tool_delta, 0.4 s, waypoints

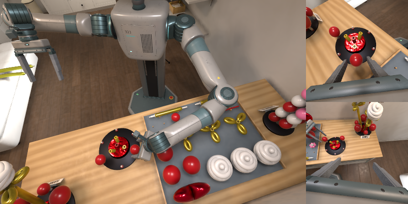R -532 486 447, 1 87 -50, -100 0 -2, 128. L -138 793 190, -50 86 11, 26 2 97, 78. Base. Camera 882, -5 85 52, 100 6 0

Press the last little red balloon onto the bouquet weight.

R500500500500500500500 L469569423493499508500 B500500500
